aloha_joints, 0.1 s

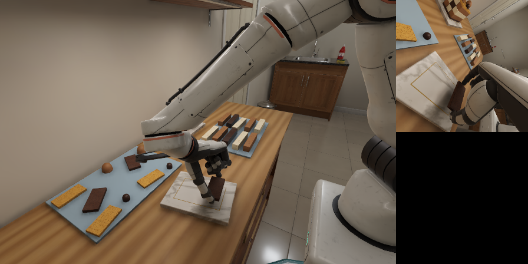R joints -27 25 108 -61 97 82, 463 81 72, -39 -11 -91, 23 -97 2, 60, tips 20 11 176, 22 122 178, 9 63 92, -14 60 82, -30 58 75. Torso joints 537. Base. Camera 261 506 509, 46 -75 -47, -85 -52 -1
[-0.477, 0.438, 1.893, -1.066, 1.693, 1.423, 0.44, 0.020, 0.011, 0.176, 0.022, 0.122, 0.178, 0.009, 0.063, 0.092, -0.014, 0.060, 0.082, -0.030, 0.058, 0.075, 0.537, 0.000, 0.000, 0.000]

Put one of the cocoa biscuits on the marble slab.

[-0.477, 0.443, 1.890, -1.067, 1.704, 1.417, 0.33, 0.020, 0.017, 0.176, 0.021, 0.116, 0.178, 0.009, 0.063, 0.092, -0.015, 0.060, 0.083, -0.030, 0.058, 0.075, 0.537, 0.000, 0.000, 0.000]
